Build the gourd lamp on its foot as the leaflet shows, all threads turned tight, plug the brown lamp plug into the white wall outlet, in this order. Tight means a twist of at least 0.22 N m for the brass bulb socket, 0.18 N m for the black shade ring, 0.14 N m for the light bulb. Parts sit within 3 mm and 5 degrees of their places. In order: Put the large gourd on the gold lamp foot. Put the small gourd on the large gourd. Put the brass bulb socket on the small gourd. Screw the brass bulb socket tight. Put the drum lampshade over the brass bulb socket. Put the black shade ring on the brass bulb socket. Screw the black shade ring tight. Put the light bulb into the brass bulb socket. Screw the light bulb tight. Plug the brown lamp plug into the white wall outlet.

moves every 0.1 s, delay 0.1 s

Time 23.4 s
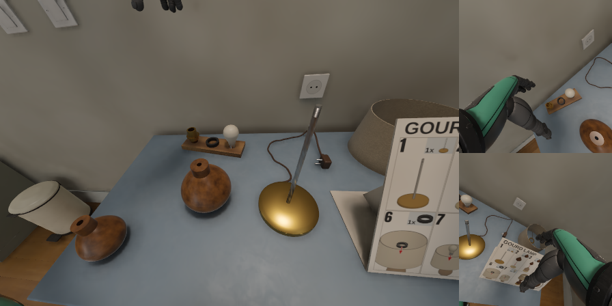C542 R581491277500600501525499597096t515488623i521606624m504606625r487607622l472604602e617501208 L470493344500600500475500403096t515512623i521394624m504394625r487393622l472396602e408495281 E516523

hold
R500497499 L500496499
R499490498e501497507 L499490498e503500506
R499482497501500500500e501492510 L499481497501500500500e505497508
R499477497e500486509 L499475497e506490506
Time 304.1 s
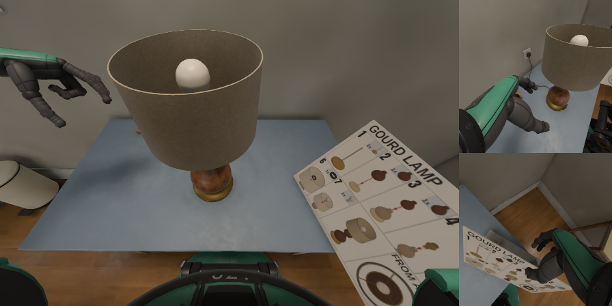C553 R617554287463593493590538522046t515516624i524577625m506577625r490541566l479539560e626533208 L424549316547582467443500418078t515500625i524407626m506407625r490460566l479461559e372530232 E500545

R500511494499498498500e496493487
R498506497
hold
hold
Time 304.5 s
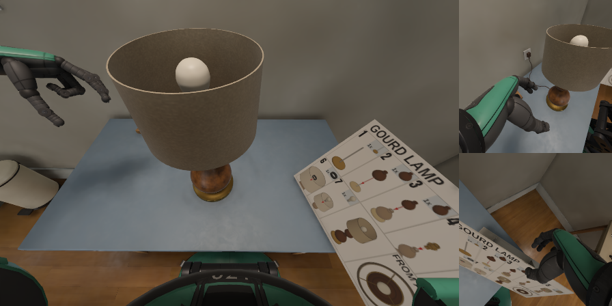C553 R618559284467594491591534525046t515516624i524577625m506577625r490541566l479539560e624530202 L424549316547582467443500418078t515500625i524407626m506407625r490460566l479461559e372530232 E500545

hold
R499503500t500502500i500498500m500499500
R496508498500501500500t500506500i500495500m500496500e498496494
R493514496i500495500e496492491
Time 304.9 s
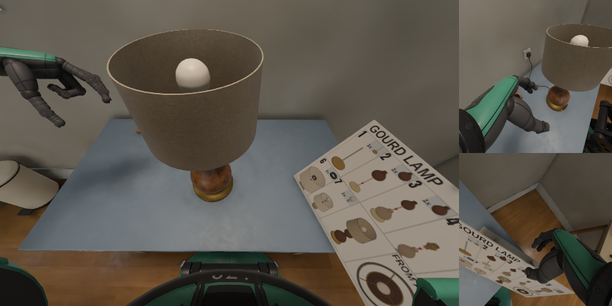C553 R617560284467594491591534524044t515517624i524576625m506577625r490541566l479539560e624530201 L424549316547582467443500418078t515500625i524407626m506407625r490460566l479461559e372530232 E500545

R490519495501502500500t500505500i500495500m500496500
R488521496t500504500i500495500m500496500
R488521496t500504500i500495500m500496500
R491516497t500504500i500495500m500496500
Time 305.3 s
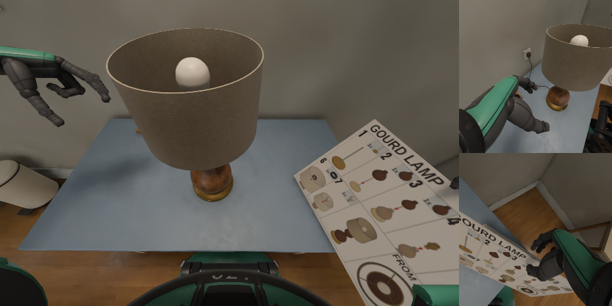C553 R613568282467594492591534523032t515523624i524569625m506571625r490541566l479539560e623528197 L424549315547582467443500418078t515500625i524407626m506407625r490460566l479461559e372530232 E500545

R494511498t500504500i500495500m500496500
R497505499t500504500i500495500m501496500
R499502500t500504500i500495500m501496500
R500500500t500504500i500495500m500496500
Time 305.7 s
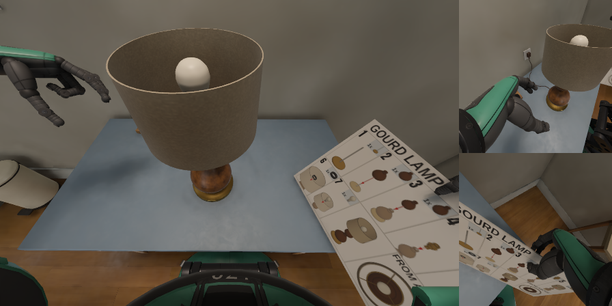C553 R611572281467594492591534523021t515528624i524563626m506566625r490541566l479539560e622527196 L424549315547582467443500418078t515500625i524407626m506407625r490460566l479461559e372530232 E500545

Rt500504500i500495500m500496500
Rt500504500i500494500m500496500
Rt500504500i500494500m500496500
Rt500505500i500499499m500496500
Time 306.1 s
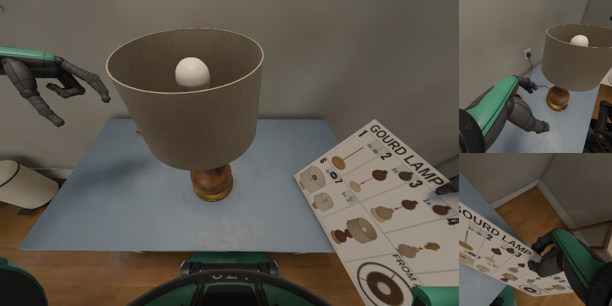C553 R611572281467594492591534523011t515533624i524558626m507561625r490541566l479539560e622527196 L424549315547582467443500418078t515500625i524407626m506407625r490460566l479461559e372530232 E500545

Rt500505500m500496500
Rt500505500m500496500
Rt500505500m500495500
Rt500505500i500501500m500501500
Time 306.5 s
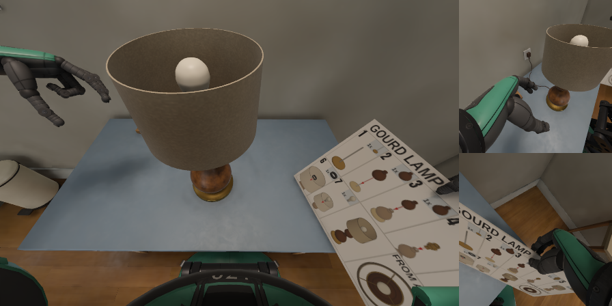C553 R611572281467594492591534523003t516539625i524557625m507557625r490541566l479539560e622527196 L424549315547582467443500418078t515500625i524407626m506407625r490460566l479461559e372530232 E500545

Rt500502499i499499500m500499499
Rt501511495i499494498m499494496r500500498l500500498
Rt502521490i498489496m499488494r500500497l501500497
Rt503525488i498488495m499487494r500500497
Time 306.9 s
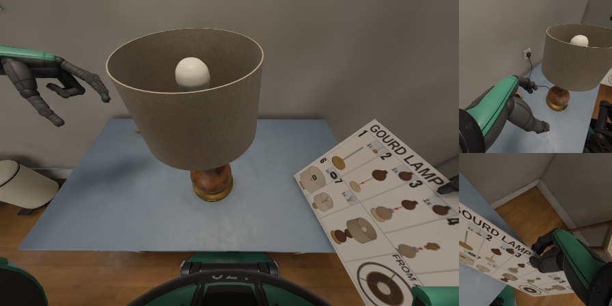C553 R611572281467594492591534523000t516542623i524556625m506556625r490541565l478539559e622527196 L424549315547582467443500418078t515500625i524407626m506407625r490460566l479461559e372530232 E500545

Rt503523488r500500497l501501497
Rt503523489m499487494r500500497
R500498500r500500497l500500498
R500497501500499500500i497488495r500500497l500500498
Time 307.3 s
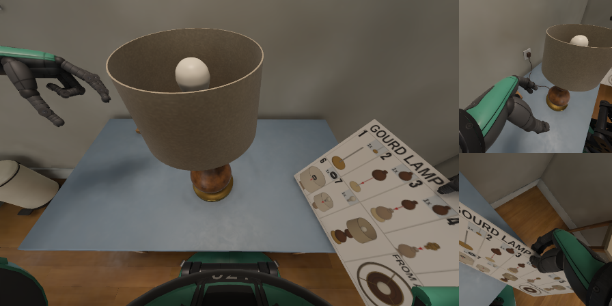C553 R611572281467594492591534523000t516544623i524556625m507556625r490541561l479540555e622527196 L424549315547582467443500418078t515500625i524407626m506407625r490460566l479461559e372530232 E500545

R499497503499495500500
R498497504499490500500r500501497l500501498
R496497507500483500500
R494497510500478500500
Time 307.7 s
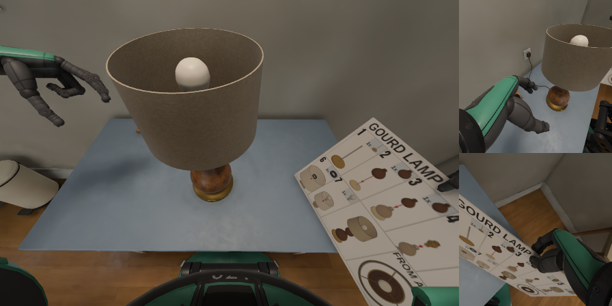C553 R610571282468594488588534532000t516543623i523556625m508555625r490541558l479540553e623527197 L424549315547582467443500418078t515500625i524407626m506407625r490460566l479461559e372530232 E500545

R491498512500476500500r500501498l500501499e504503510
R489499513500475500500e505505510
R488499514501474500500
R486499516500474500500
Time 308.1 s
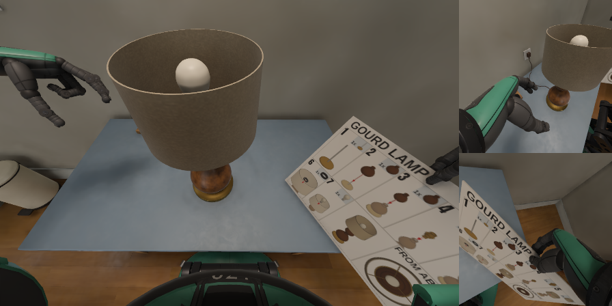C553 R607571287474594478572534560000t517543623i523556625m508554625r490542556l478541551e624529201 L424549316547582467443500418078t515500625i524407626m506407625r490460566l479461559e372530232 E500545

R483500517500474501500
R480499518500475501500
R478499519500477500500
R477499519501479500500t501523489m498489494r499501500
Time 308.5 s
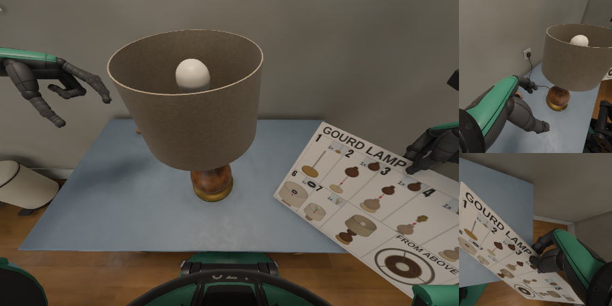C553 R600571294484594470545535582000t517543623i523556625m508554625r490542556l478541551e626529208 L424549316547582467443500418078t515500625i524407626m506407625r490460566l479461559e372530232 E500545

R477499519501481500500
R477499519500483500500
R476500519500485500500
R476500519500486501500
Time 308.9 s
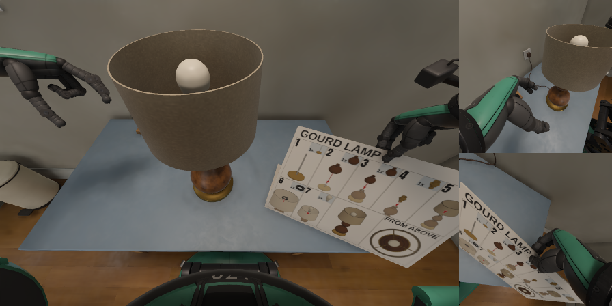C553 R590571302493594466522534591000t516543623i523556625m507554625r489543556l478541551e628529220 L424549316547582467443500418078t515500625i524407626m506407625r490460566l479461559e372530232 E500545

R477500519500487501500
R477499519500488500500
R476499519501489500500
R476499519501490500500t500522489l500500499
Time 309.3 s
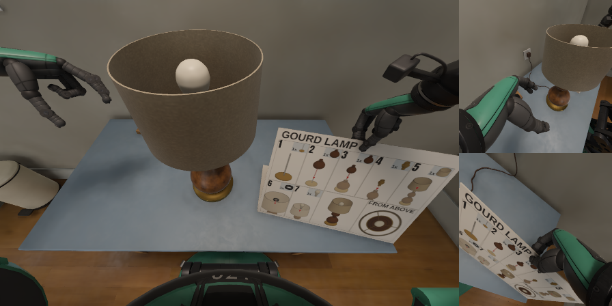C553 R581571310499594465505535594000t516543623i523556625m507554625r489543556l478541551e629529233 L424549316547582467443500418078t515500625i524407626m506407625r490460566l479461559e372530232 E500545

R477500519500492500500
R478501518500493500500
R482501515501494500500
R487501511501496500500
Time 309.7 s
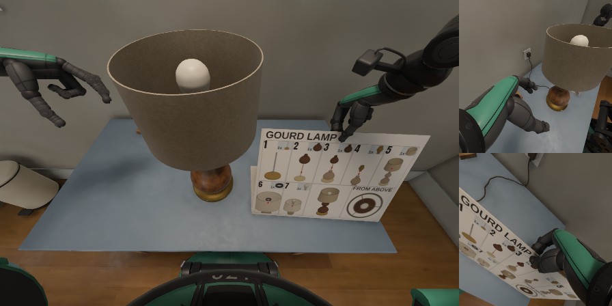C553 R572571318503594466493535594000t516543623i523556625m507555625r489543556l478541551e626531246 L424549316547582467443500418078t515500625i524407626m506407625r490460566l479461559e372530232 E500545

R492502506500498500500
R497502503500499500500
hold
hold
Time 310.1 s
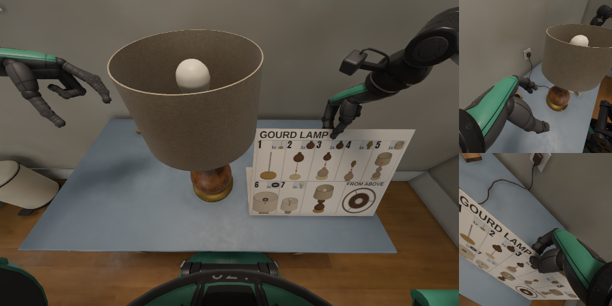C553 R569572321504594466490534593000t516543623i523556625m507555625r489543556l478541551e625531251 L424549316547582467443500418078t515500625i524407626m506407625r490460566l479461559e372530232 E500545

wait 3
R500500499
hold
hold
R500501499t500511496i499494498m499494497
Rt500499500i500499500m500499500
R500501499500501500500i500501500m500501500
R500500499t500499500i500502500m500502500
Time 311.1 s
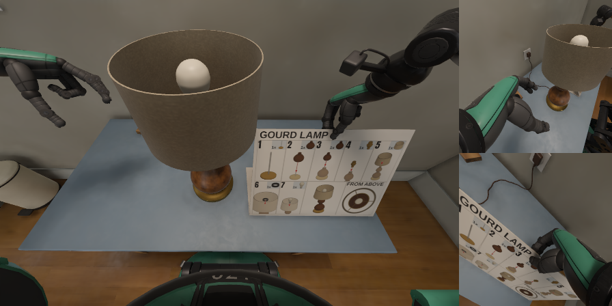C553 R569572321504594466491534594000t516541624i523557625m507555625r489543556l478541551e625531251 L424549316547582467443500418078t515500625i524407626m506407625r490460566l479461559e372530232 E500545

R500497501500500500500t500499500i500502500m500502500
R500493504500499500500t500498500i500503500m500503500
R500485509t500489500i500509500m500508500r500498503l501499503e498494507
R500477513t499484501i500514501m500513500r501497504
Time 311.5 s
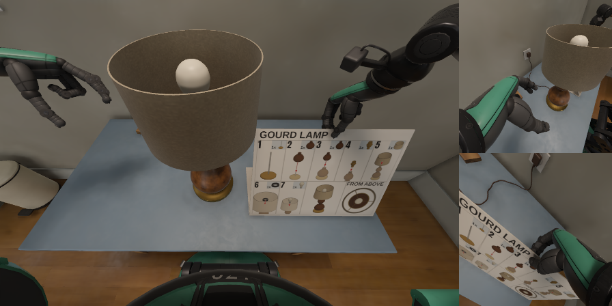C553 R569571322504594466491534593005t516539624i523560625m507559625r489543556l478541551e625531252 L424549316547582467443500418078t515500625i524407626m506407625r490460566l479461559e372530232 E500545

R500472516t499480501i500518501m499517500r500498506l501498506
R500471517t499485500i500512500l500499503
R500470517t500491500i500504500r500500503
R500472516r500500502l500500502
